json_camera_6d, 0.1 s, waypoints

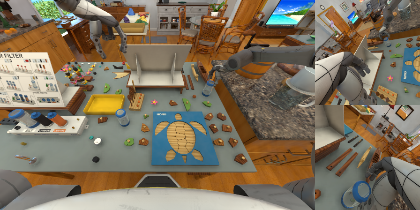R 386 -171 744, 0 64 76, 1 -76 64, 68, tips 12 9 134, 26 93 136, 7 93 135, -11 43 71. L -164 -200 394, 0 64 77, -70 55 -46, 62, tips 12 -12 134, 26 -90 135, 6 -90 135, -11 -43 71. Base. Head 0 50. Camera 593, 0 -64 -77
{"right": {"position": [0.386, -0.171, 0.744], "rotation": [-1.000, -0.002, 0.005, 0.005, -0.765, 0.644], "gripper": 0.068, "thumb": [0.012, 0.009, 0.134], "index": [0.026, 0.093, 0.136], "middle": [0.007, 0.093, 0.135], "ring": [-0.011, 0.043, 0.071]}, "left": {"position": [-0.164, -0.200, 0.394], "rotation": [0.712, 0.542, -0.447, -0.702, 0.547, -0.456], "gripper": 0.062, "thumb": [0.012, -0.012, 0.134], "index": [0.026, -0.090, 0.135], "middle": [0.006, -0.090, 0.135], "ring": [-0.011, -0.043, 0.071]}, "base": [0.000, 0.000, 0.000], "head": [-0.001, 0.874]}

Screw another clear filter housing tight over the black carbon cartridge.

{"right": {"position": [0.386, -0.158, 0.761], "rotation": [-1.000, -0.001, -0.004, -0.002, -0.774, 0.634], "gripper": 0.068, "thumb": [0.011, 0.008, 0.134], "index": [0.026, 0.093, 0.136], "middle": [0.007, 0.093, 0.135], "ring": [-0.011, 0.043, 0.071]}, "left": {"position": [-0.164, -0.199, 0.393], "rotation": [0.706, 0.543, -0.455, -0.708, 0.541, -0.453], "gripper": 0.063, "thumb": [0.012, -0.012, 0.135], "index": [0.025, -0.090, 0.135], "middle": [0.006, -0.090, 0.135], "ring": [-0.011, -0.043, 0.071]}, "base": [0.000, -0.001, 0.000], "head": [0.005, 0.874]}
